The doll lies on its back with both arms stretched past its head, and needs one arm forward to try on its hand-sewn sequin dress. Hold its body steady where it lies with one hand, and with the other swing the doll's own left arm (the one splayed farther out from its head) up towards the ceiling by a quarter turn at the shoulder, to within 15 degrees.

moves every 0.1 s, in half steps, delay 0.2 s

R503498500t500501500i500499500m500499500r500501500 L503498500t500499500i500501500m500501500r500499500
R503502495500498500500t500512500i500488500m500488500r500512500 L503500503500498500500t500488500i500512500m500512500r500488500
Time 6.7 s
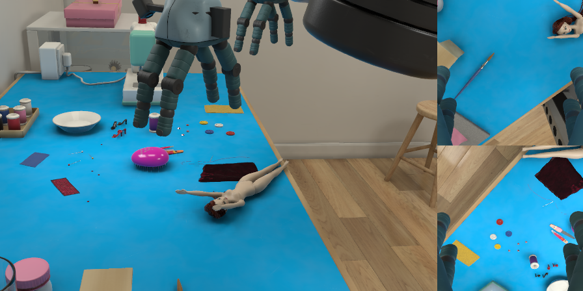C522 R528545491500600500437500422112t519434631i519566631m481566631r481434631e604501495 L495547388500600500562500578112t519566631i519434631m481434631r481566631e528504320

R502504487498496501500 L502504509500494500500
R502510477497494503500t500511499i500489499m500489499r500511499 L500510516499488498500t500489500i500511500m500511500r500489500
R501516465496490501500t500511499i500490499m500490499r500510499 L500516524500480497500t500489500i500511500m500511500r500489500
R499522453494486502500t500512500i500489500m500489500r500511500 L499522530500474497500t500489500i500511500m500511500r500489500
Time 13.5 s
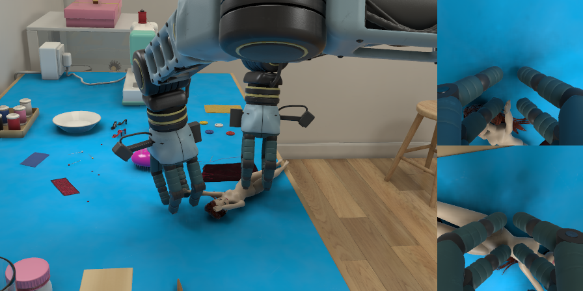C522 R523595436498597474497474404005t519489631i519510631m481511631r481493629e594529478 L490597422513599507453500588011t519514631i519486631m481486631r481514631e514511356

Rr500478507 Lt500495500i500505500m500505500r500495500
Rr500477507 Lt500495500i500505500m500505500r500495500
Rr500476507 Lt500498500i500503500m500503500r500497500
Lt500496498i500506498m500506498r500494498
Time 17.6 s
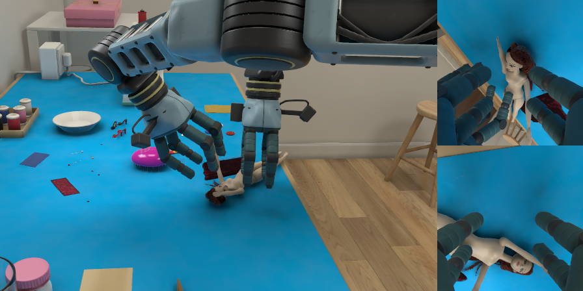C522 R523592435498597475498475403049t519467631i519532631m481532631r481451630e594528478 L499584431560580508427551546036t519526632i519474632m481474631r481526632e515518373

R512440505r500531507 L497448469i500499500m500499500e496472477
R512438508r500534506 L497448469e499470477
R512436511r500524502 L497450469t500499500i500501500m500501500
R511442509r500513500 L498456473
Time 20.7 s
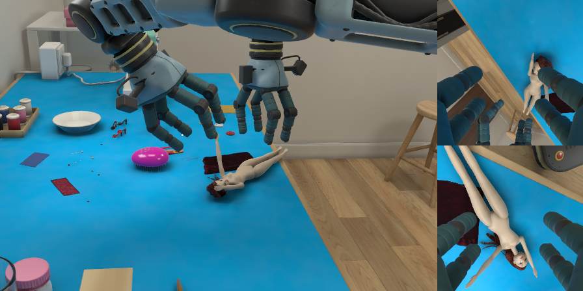C522 R526581457504599489554489417064t519460631i519540631m481539631r481460631e597520487 L496567421560580507427551546053t519534631i519466631m481466631r481535631e514508361

R491552505511458507500
R493550501510462505500
R496544498508470506500
R497538497505482503500
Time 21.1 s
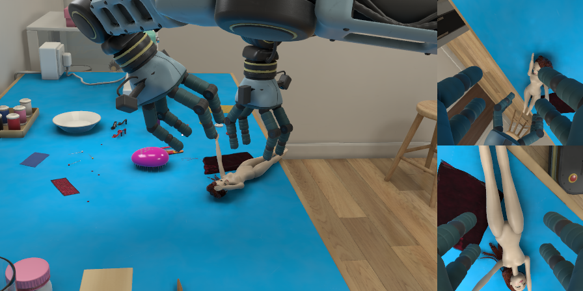C522 R524589460502600495573495432064t519460631i519540631m481539631r481460631e596523484 L496567421560580507427551546053t519534631i519466631m481466631r481535631e514508361

R499532496
R499524496
R502518496
R502510499
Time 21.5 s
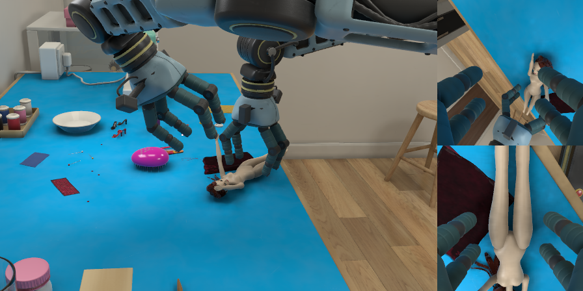C522 R523598460501600500583499445064t519460631i519540631m481539631r481460631e595527481 L496567421560580507427551546053t519534631i519466631m481466631r481535631e514508361

hold
hold
hold
Rt500512500i500488500m500488500r500512500
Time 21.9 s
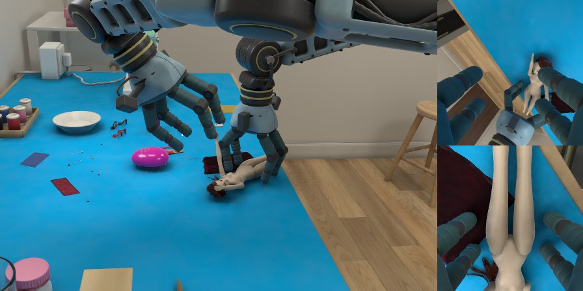C522 R523600459501600500583499445064t519460631i519540631m481539631r481460631e595528479 L496567421560580507427551546053t519534631i519466631m481466631r481535631e514508361

R503500500
R503500495t500512500i500488500m500488500r500512500
R503500485500498500500t500505500i500495500m500496500r500504500
R502500472t500507498i500490498m500491498r500509498
R500500460t500513497i500481495m500483495r500517496
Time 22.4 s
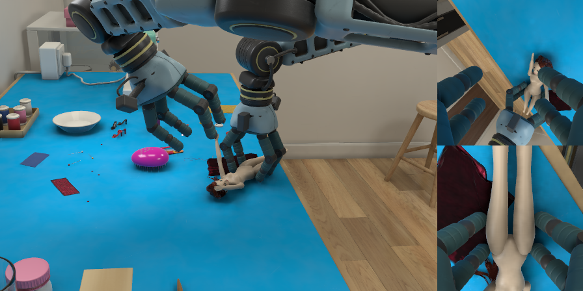C522 R522600459501600500583500445043t519471631i519530632m481529631r481470631e594528479 L496567421560580507427551546053t519534631i519466631m481466631r481535631e514508361

R501500455498498501500t500517495i500475492m500478492r500522493
R501500452t500511497i500483495m500485496r500513496
R501498455498496501500t500511497r500513496
R501496455i500483496
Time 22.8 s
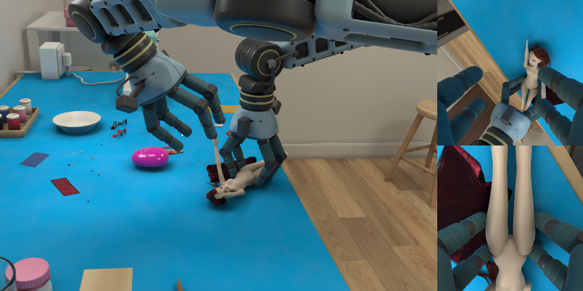C522 R522600452500600500584500446039t519473631i519528631m481525630r481475630e593528476 L496567421560580507427551546053t519534631i519466631m481466631r481535631e514508361

R500496463
R501498470
R503498485500500500500
hold
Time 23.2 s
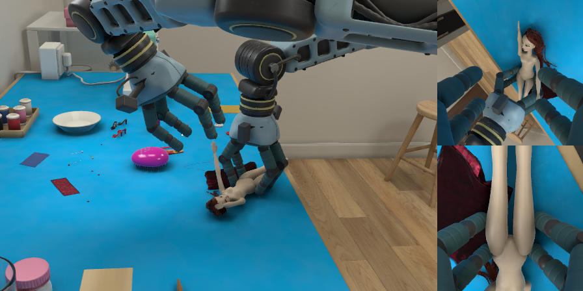C522 R521600444500600500585500447040t519473631i519528631m481526631r481475630e592528472 L496567421560580507427551546053t519534631i519466631m481466631r481535631e514508361

hold
R503498500
hold
Rt500511498r500513497
Rt500506499i500489497m500492498r500507498
Rt500496500i500501499m500504500r500495500
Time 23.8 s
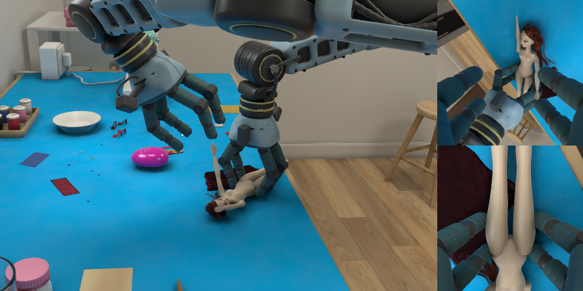C522 R521600443500600500585500447040t519473631i519528631m481526631r481475630e591528470 L496567421560580507427551546053t519534631i519466631m481466631r481535631e514508361

Rt500490500i500510500m500512500r500487500
Rt500489500i500511500m500514500r500486500
Rt500491500
Rt500496500i500504500m500505500r500495500
Rt500499500
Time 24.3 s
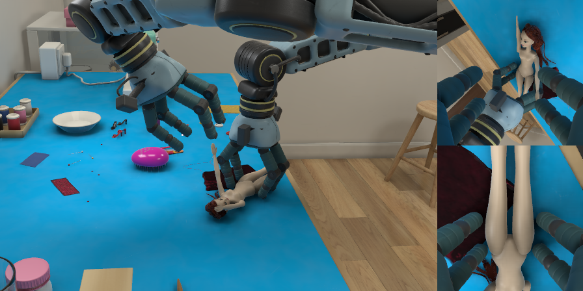C522 R521600443500600500585500447055t519464631i519535631m481534631r481465631e591528470 L496567421560580507427551546053t519534631i519466631m481466631r481535631e514508361

R504498502t500501500
R509492508
R514482517
R523466527
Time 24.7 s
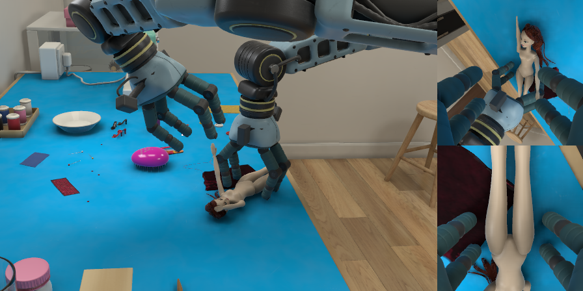C522 R521600443500600500585500447062t519460631i519539631m481539631r481461631e591528470 L496567421560580507427551546053t519534631i519466631m481466631r481535631e514508361

R533452535
R540440540
R545432540
R547424536
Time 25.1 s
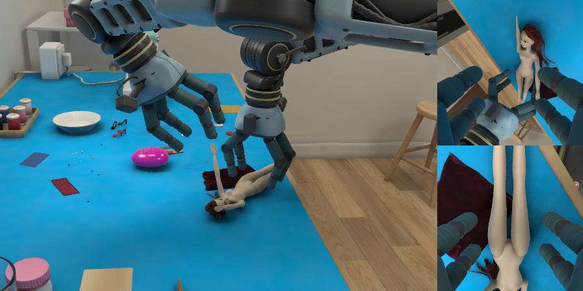C522 R524595447500600500585500447062t519461631i519539631m481539631r481461631e594525478 L496567421560580507427551546053t519534631i519466631m481466631r481535631e514508362

R549420532
R542428527
R533444520
R520466511
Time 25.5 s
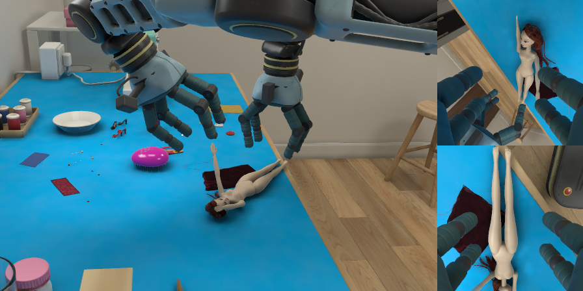C522 R532583454499600500585500447062t519461631i519539631m481539631r481461631e599518490 L496567421560580507427551546053t519534631i519466631m481466631r481535631e514508361

hold
hold
hold
hold
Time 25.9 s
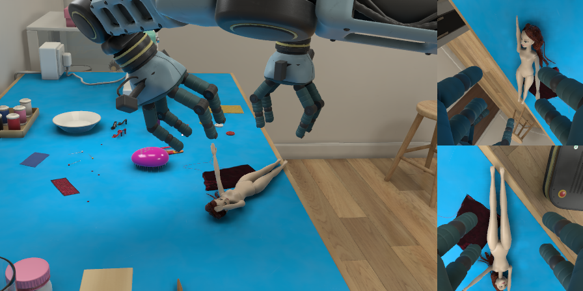C522 R536575456500600500585500447062t519461631i519539631m481539631r481461631e602515495 L496567421560580507427551546053t519534631i519466631m481466631r481535631e514508361

hold
hold
hold
hold
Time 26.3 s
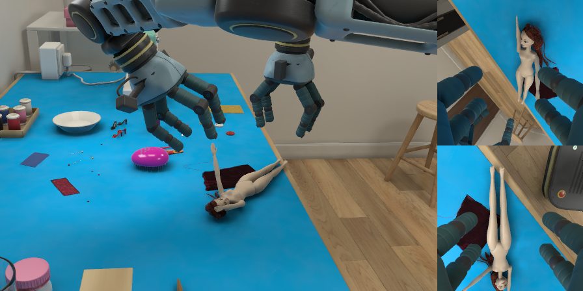C522 R536575456500600500585500447062t519461631i519539631m481539631r481461631e602515495 L496567421560580507427551546053t519534631i519466631m481466631r481535631e514508361

hold
hold
hold
hold
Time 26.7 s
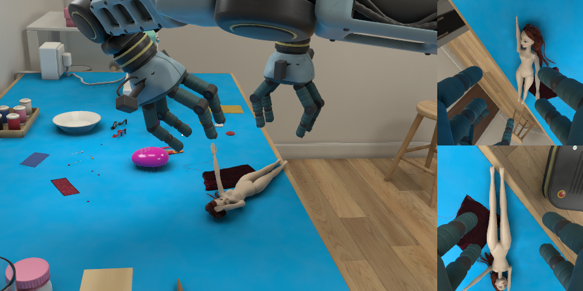C522 R536575456500600500585500447062t519461631i519539631m481539631r481461631e602515495 L496567421560580507427551546053t519534631i519466631m481466631r481535631e514508361

done
